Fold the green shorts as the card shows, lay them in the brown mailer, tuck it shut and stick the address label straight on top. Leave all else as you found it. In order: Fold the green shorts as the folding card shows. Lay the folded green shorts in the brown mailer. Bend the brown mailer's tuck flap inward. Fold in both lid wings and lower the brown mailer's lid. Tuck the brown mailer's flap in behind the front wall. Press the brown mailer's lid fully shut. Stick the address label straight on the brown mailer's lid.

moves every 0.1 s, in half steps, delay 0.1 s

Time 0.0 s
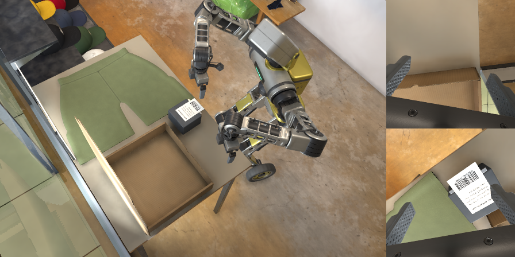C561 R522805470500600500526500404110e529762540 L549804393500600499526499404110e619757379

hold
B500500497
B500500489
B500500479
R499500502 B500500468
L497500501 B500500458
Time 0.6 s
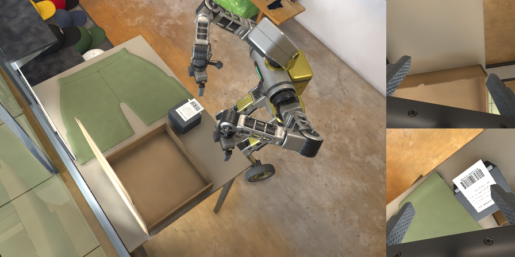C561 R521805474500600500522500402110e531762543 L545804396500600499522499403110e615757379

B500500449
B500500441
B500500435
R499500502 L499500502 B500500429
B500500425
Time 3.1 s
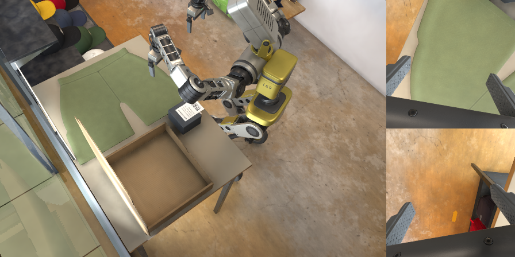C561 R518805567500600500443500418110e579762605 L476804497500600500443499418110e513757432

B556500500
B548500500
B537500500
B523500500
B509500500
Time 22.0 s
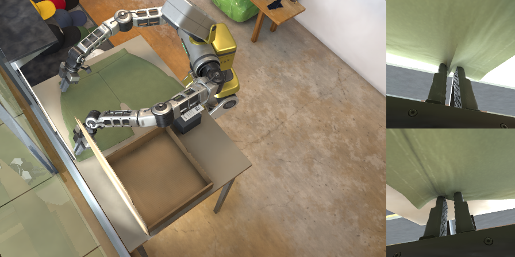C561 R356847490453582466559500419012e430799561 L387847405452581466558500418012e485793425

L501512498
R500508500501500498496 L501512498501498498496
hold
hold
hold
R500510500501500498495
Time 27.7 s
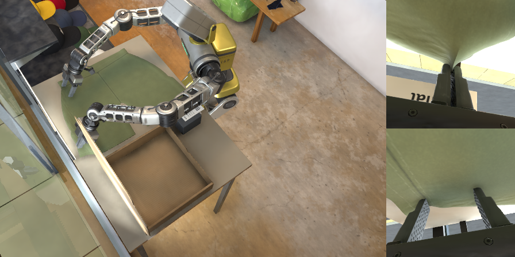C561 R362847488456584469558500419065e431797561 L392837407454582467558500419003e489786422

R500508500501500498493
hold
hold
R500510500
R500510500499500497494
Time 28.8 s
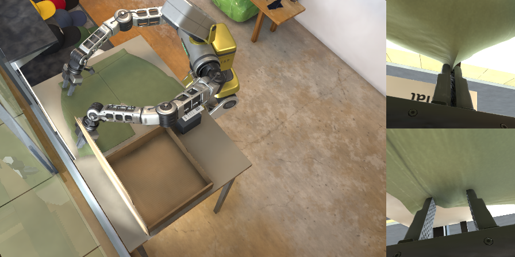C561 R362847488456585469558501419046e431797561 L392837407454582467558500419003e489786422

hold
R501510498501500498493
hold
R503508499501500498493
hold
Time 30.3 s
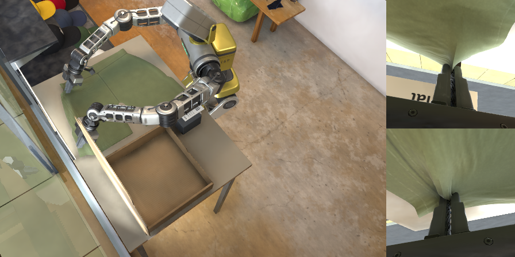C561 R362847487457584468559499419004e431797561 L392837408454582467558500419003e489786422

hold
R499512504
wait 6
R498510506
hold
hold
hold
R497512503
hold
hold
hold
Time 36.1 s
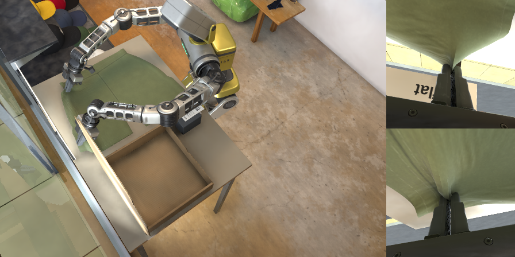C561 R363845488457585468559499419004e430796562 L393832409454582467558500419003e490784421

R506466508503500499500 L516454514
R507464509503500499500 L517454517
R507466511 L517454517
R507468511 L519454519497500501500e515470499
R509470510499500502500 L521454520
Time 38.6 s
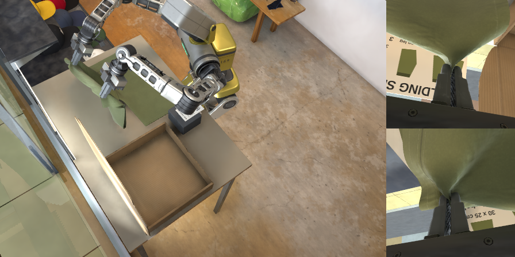C561 R376813504450579465558500419004e432779589 L424783439450579464558500419003e509759421

hold
hold
hold
hold
hold
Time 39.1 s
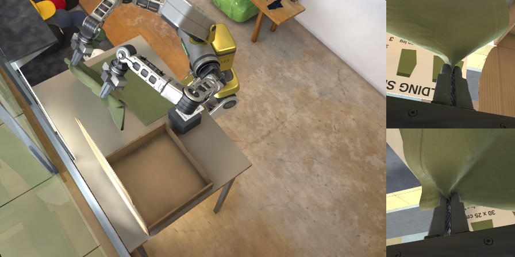C561 R376813504450579465558500419004e432779589 L424783439450579464558500419003e509759421

hold
hold
hold
hold
hold
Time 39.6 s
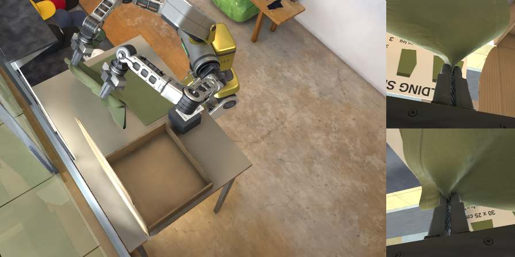C561 R376813504450579465558500419004e432779589 L424783439450579464558500419003e510759421

hold
hold
hold
hold
hold
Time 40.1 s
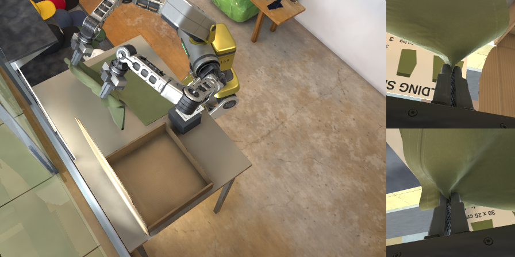C561 R376813504450579465558500419004e432779589 L424783439450579464558500419003e510759421

hold
hold
B493500500
B480500500
B465500500
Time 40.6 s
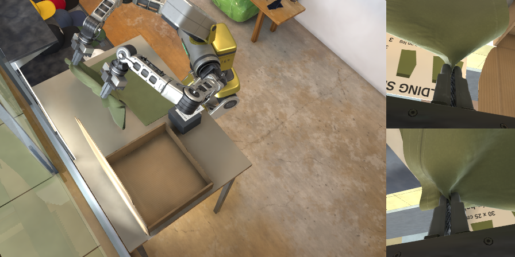C561 R378813504451579465558500419004e433779589 L425784439450579464558500419003e510759421

B453500500
B445500501
B442500501
B444500501
B450500500
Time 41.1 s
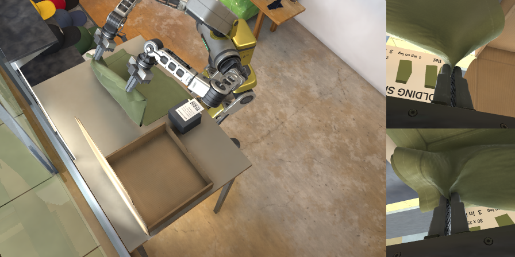C561 R404813513450579464559500419004e457779598 L452783449450579464558500419003e534759429

B460500500
B473500500
B487500500
hold
hold
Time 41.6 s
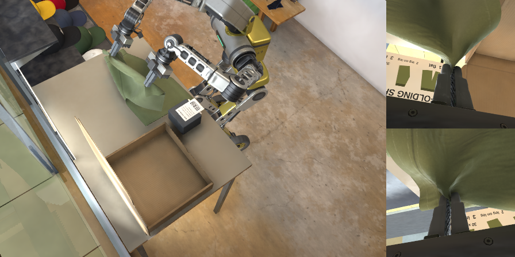C561 R419813519450579464558500419004e475779604 L467783454450578464558500419003e553759436

hold
hold
hold
hold
R500500500500500500500 L500500500500500500500
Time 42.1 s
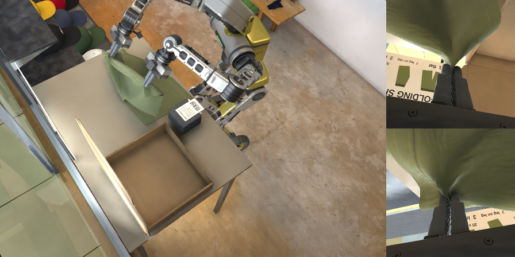C561 R419813519450579464558500419004e474779604 L466783454450579464558500419003e552759436

hold
hold
hold
hold
hold
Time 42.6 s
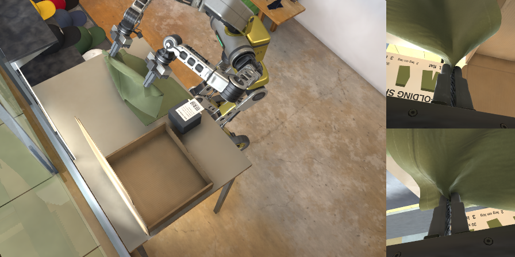C561 R419813518451579464559500419004e475779604 L466783454450579464558500419003e552759436

hold
hold
hold
hold
hold
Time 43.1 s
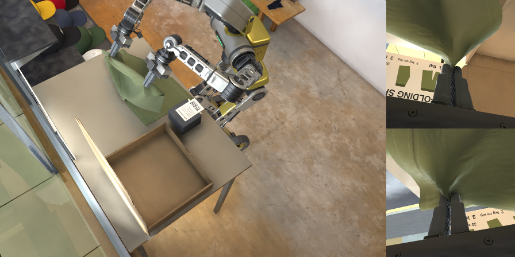C561 R419813519451579464559500419004e475779604 L466783454450579464558500419003e552759436

hold
hold
hold
hold
hold
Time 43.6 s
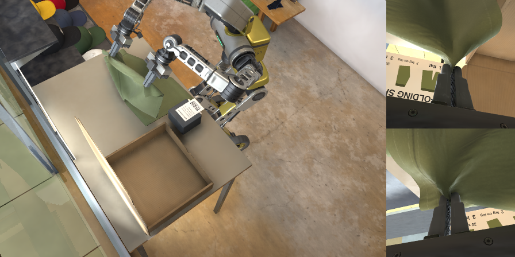C561 R419813519451579464559500419004e475779604 L466783454450579464558500419003e552759436

hold
hold
hold
hold
hold
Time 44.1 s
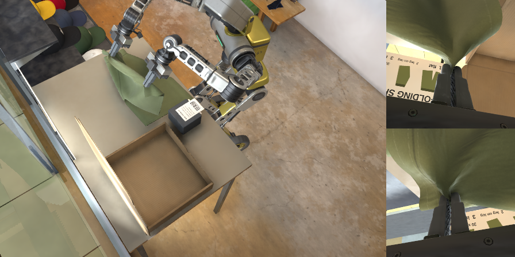C561 R419813519451579464559500419004e475779604 L466783454450579464558500419003e552759436

hold
hold
R496504501 L493500495
R492504497 L486504491
R487508495 L477508486
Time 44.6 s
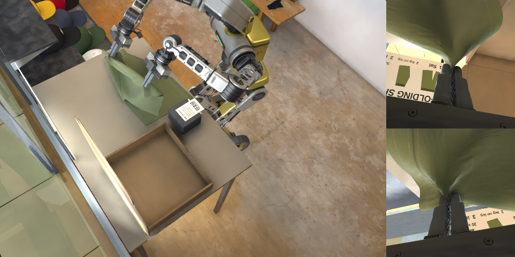C561 R419813518451579464559500419004e474779604 L465783453450579464558500419003e552759436

R483510494 L470510483
R482512496 L465514484
R482514496 L465518484
R486514497499500502500 L473522486
R489514500 L481524493
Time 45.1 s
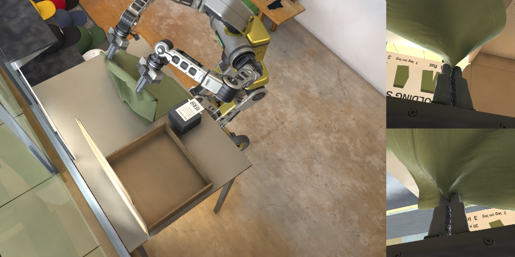C561 R415815517451579464559500419004e474781601 L457787449450579464559500419003e547761437

R492514504 L489526500
R494514506 L494526504
R497516508 L498530506
R499516508 L500532506e501506496
R499514508 L504532508e501504496
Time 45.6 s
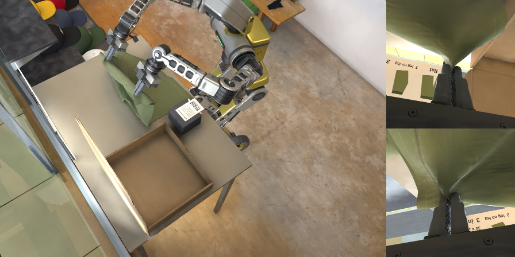C561 R413819518450579464559500419004e473783602 L455794450450579464559500419003e545764436

R499512508 L505528510e502504494
R502510507 L506522508
R502508505 L504514506
L503508503
hold
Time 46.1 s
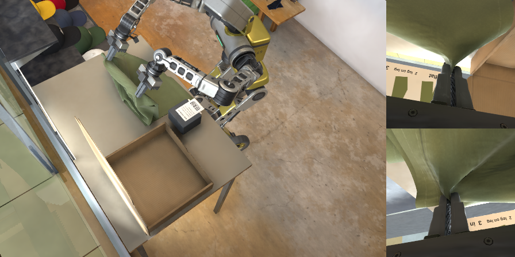C561 R413822520450579464559500419004e473784604 L456800452450579464558500419003e546765435

hold
hold
hold
hold
hold
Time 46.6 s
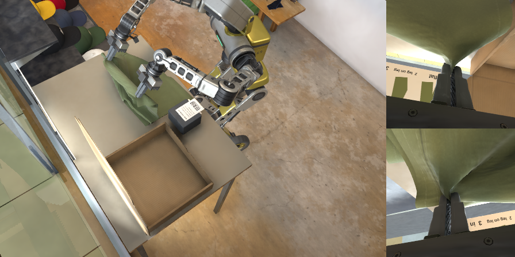C561 R413822520450579464559500419004e473784604 L457800452450579464558500419003e546765435

hold
hold
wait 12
R496494499499502502500 L498498499
R491488495497502503500 L496498499
R484482490494500506500 L495496496
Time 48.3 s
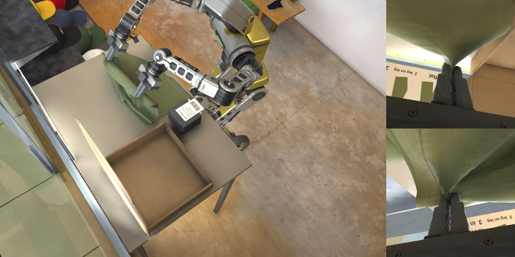C561 R413821520449578464558500419003e473784604 L456800452450579464558500419003e545765435

R479476488492500510500 L493494495499500502500
R476472485491500514500 L492494497499500504500
R472468482490500516500 L491494497497500503500
R472468484488500517500 L491494495497500503500
R472472484488500517500 L491494495
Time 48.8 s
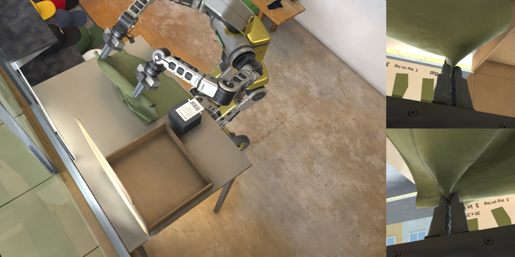C561 R407814516441569458558500419003e473784603 L454799451448577463559500419003e545765436

R474476484488500517500 L491496495499500504500
R476480485488500517500 L492496497
R479486488488500517500 L494498498497500503500
R482490490488500517500 L494496498
R484492490488500517500 L496500499497500503500
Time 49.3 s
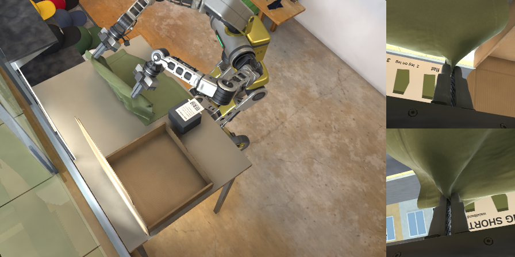C561 R400809512431553451558500419003e473785602 L452798450446575461558500419003e544765436

R484496492488500517500 L496500499
R484500492487502519500 L496500499499500504500
R486502493487500519500 L496500499499500504500
R489506494488500517500 L498502499
R491508497488500517500 L498504499497500501500
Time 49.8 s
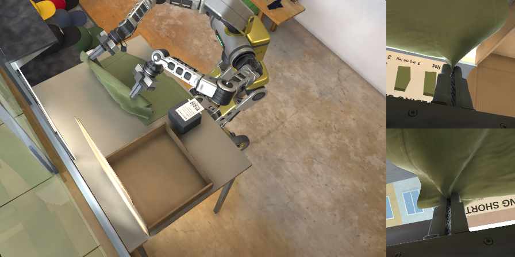C561 R396809510424535445558500419004e472790603 L451798450444573460558500419003e544765436

R492508497488500515500 L498504499497500503500
R494508498492500512500
R496506499493502508500 L501502498
R497506501496500505500
R497504501499500504500
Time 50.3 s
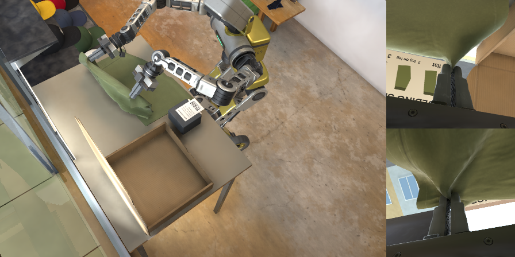C561 R394811509421522443558499419004e471799604 L451799449443571459558500419003e544766436

hold
hold
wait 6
R501502503 L505502504
R505504504 L512504508
R508506507501500498500 L518504510
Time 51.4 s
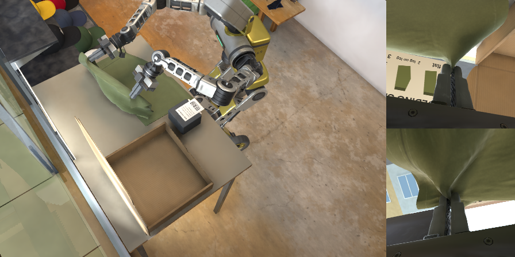C561 R394811509421521443558500419004e471800605 L451799450443571459558500419003e544766436

R510506508 L523506514
R514510509501500498500 L529510519499500502500
R516512514503502497500 L536512523e517492495
R518512515 L540516525
R518512515501500498500 L539518527
